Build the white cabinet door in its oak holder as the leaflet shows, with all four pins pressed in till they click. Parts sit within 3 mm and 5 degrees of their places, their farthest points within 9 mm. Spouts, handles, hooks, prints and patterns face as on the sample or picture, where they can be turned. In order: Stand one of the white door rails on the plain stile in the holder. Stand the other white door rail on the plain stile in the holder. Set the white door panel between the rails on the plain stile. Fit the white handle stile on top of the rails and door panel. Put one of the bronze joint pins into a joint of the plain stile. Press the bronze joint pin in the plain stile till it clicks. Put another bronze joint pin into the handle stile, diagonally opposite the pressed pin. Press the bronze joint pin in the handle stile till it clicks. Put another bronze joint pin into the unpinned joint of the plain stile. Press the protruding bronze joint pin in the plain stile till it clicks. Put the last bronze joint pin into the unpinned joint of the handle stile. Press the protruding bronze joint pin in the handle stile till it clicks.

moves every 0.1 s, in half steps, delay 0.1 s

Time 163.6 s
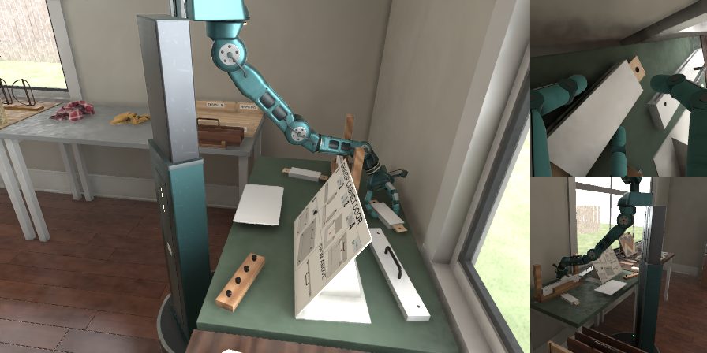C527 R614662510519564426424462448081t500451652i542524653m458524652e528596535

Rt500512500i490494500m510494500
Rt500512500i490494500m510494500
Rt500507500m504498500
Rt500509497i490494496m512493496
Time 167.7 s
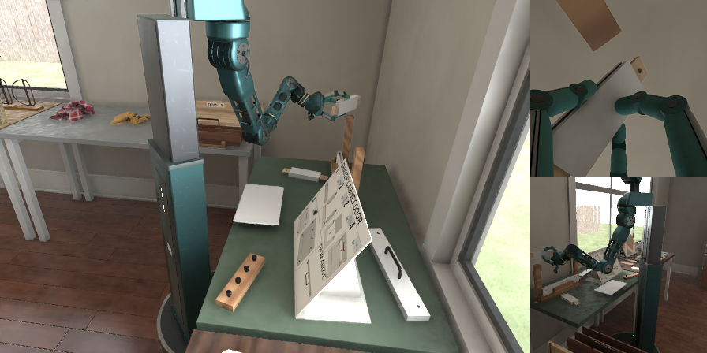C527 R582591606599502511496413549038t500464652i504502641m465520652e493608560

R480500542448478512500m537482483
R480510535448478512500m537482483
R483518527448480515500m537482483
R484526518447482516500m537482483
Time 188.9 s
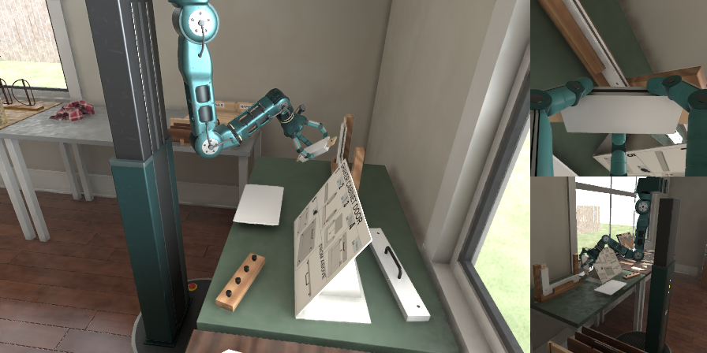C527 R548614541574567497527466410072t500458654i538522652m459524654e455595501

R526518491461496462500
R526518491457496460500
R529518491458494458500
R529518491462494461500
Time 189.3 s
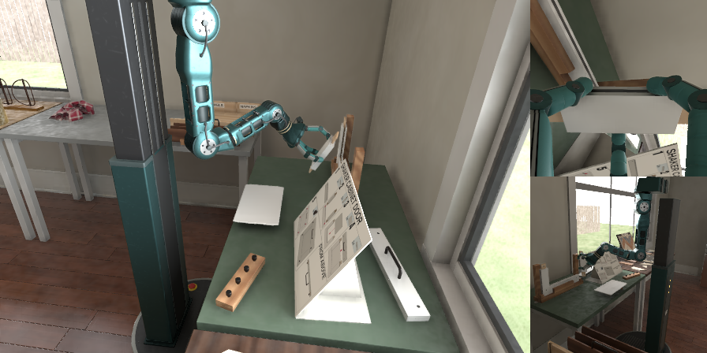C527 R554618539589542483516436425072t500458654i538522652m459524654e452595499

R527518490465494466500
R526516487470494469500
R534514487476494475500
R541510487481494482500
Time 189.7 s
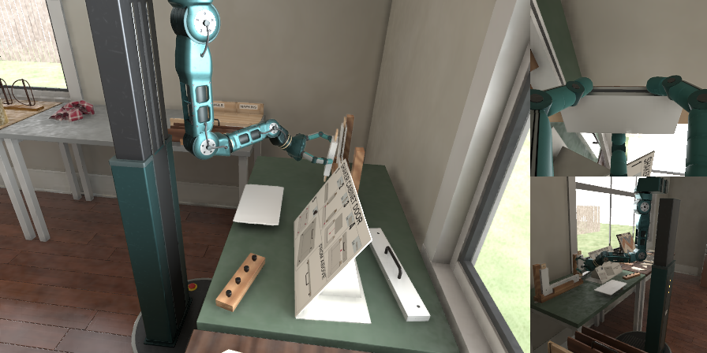C527 R561621536598509481497415447072t500458654i538522652m459524654e452595499

R548504487488496489500
R550500489
R539500493
R527500497
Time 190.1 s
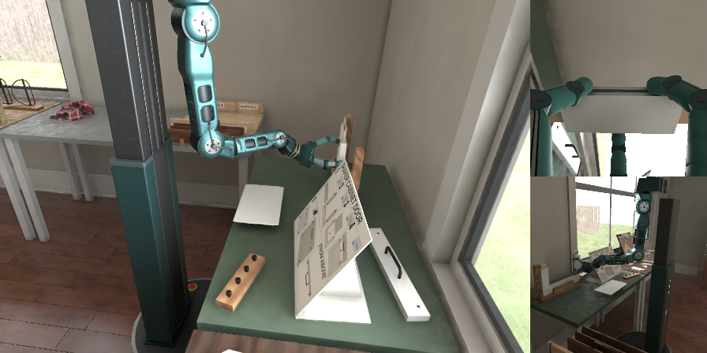C527 R571621534599500483492412453072t500458654i538522652m459524654e458595502

hold
R503498500
hold
hold
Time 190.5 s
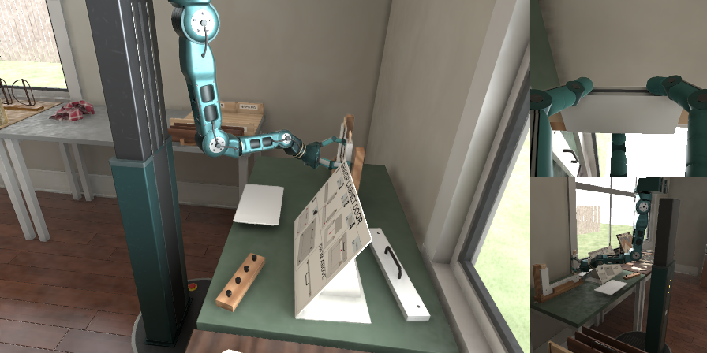C527 R574622534599501483493412453072t500458654i538522652m459524654e459595503

hold
R502500497
R504500491503498500500
R505502489504498501500
R504502491503498502500
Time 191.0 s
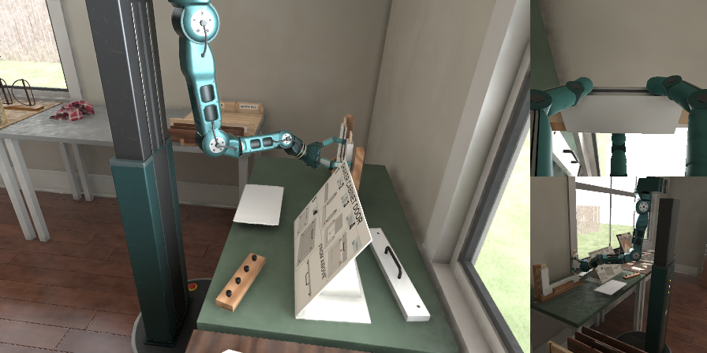C527 R575622532599501484493413452072t500458654i538522652m459524654e459595503

R505504493502498501500
R503510495
R501512498
R500510500
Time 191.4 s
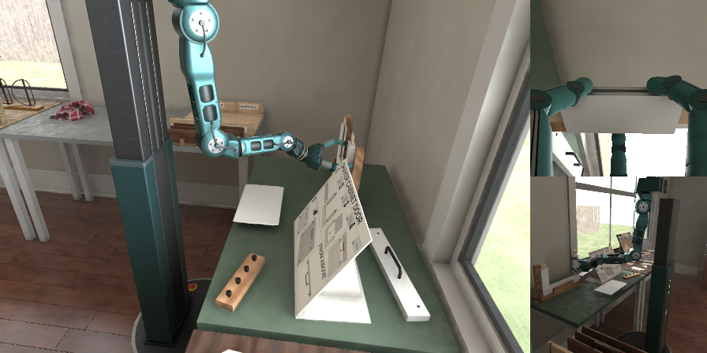C527 R575623531599502485494413451072t500458654i538522652m459524654e459595503

R500510500
R500514500
R500518500500500503500
R502500501500500500500
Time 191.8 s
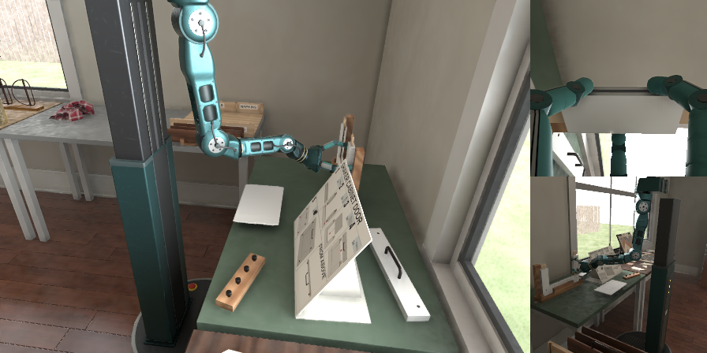C527 R575624531599501485493413450072t500459654i539522652m459524654e459595503

R501498498499500502500
hold
hold
hold
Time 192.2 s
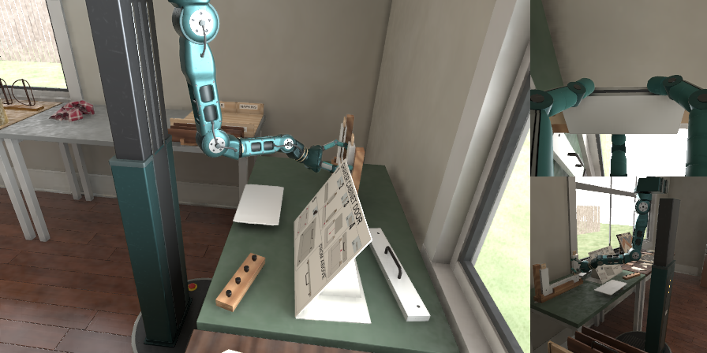C527 R575624532599502485494413450072t500460653i539522652m459524653e459595503

hold
R500500500
R500496500
R500492500
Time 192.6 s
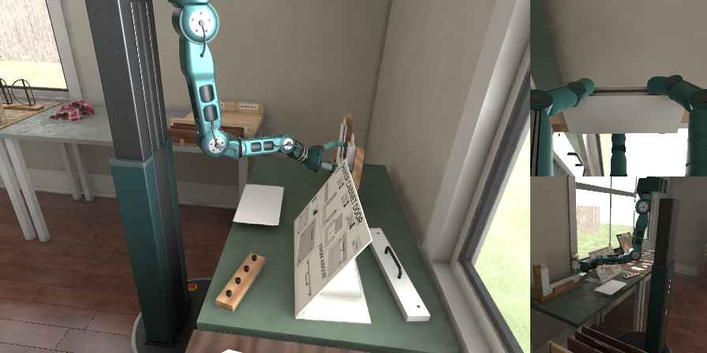C527 R575624531599502485494413451072t500460653i539522652m459524653e459595503

R500492500
hold
hold
hold
R500498500502500501500
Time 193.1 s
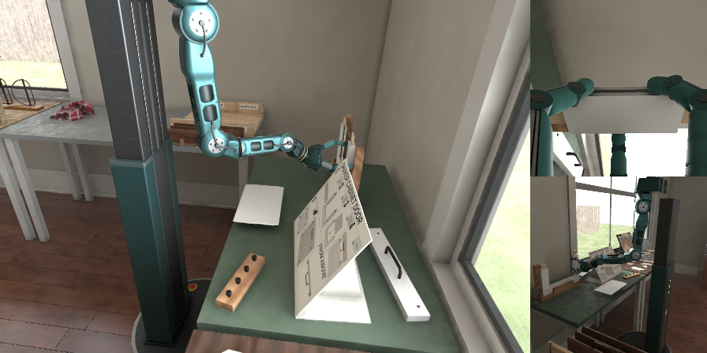C527 R575623531599502485494413450072t500460653i539522652m459524653e459595503

R501500498503498500500
R501502498504498498500
R501506498
R503508500503500500500
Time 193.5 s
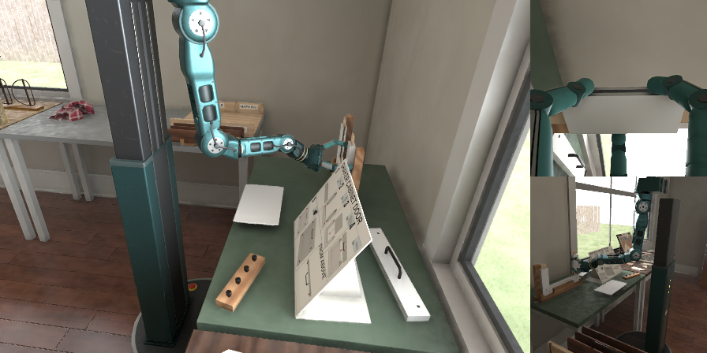C527 R575624531599502486494414449072t500460654i539522652m459524653e459595502

R503510500
R502512501
R502516501
R501520498
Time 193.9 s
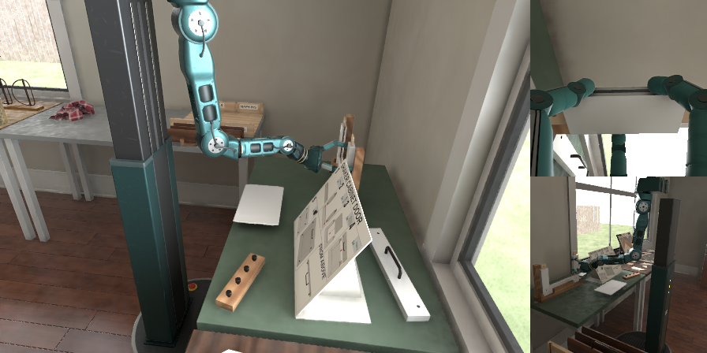C527 R575625531599501486493415448072t500461653i540523652m459524653e460595503

R503500500
R503496500499500502500
hold
hold
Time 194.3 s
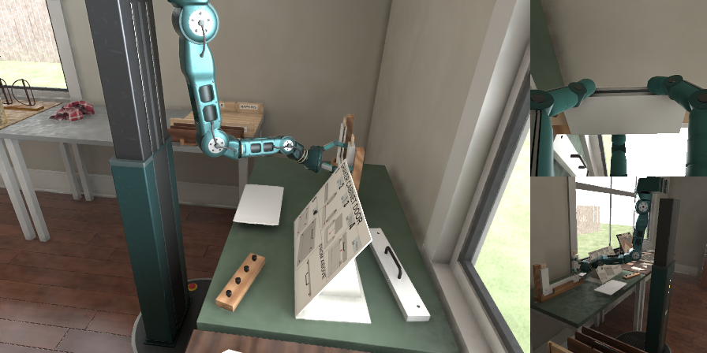C527 R576625531599501485494415448071t500461653i539523652m459524653e459595503

hold
hold
R503496500
R503492500
R503490500
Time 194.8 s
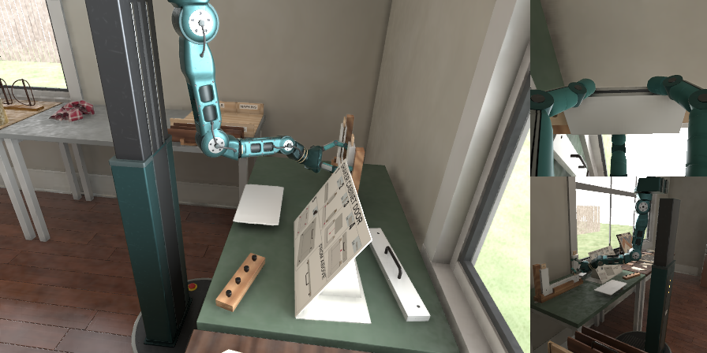C527 R575625531599502485494415448071t500461653i539522652m459524653e459595503

hold
hold
hold
hold
R503500500501498498500
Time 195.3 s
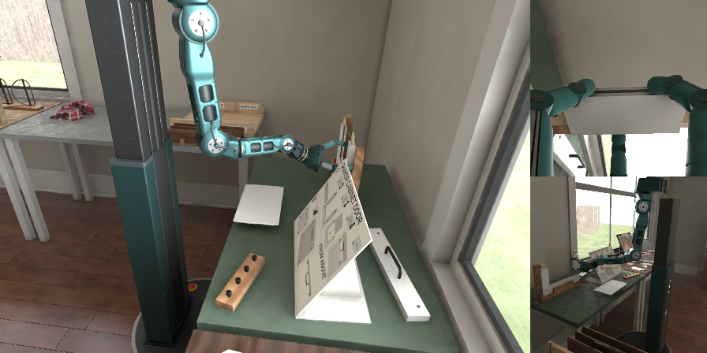C527 R575624531599501485494415448071t500461653i539522652m459524653e459595503

R504502501501496498500
R504506501
R506512499
R506514499
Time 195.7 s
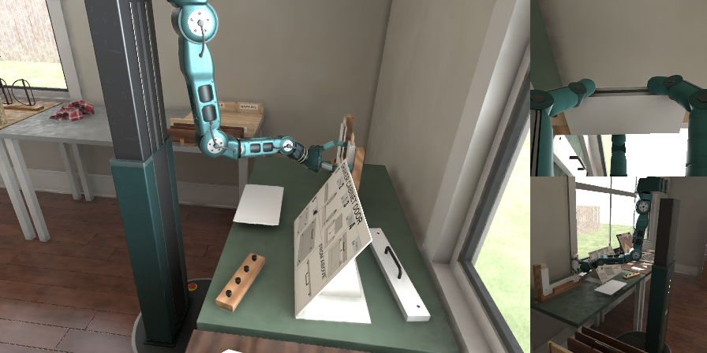C527 R575624531599501487494415448071t500461653i539522652m459524653e459595502

R504514501
R504516501
R503502500500500500500
hold
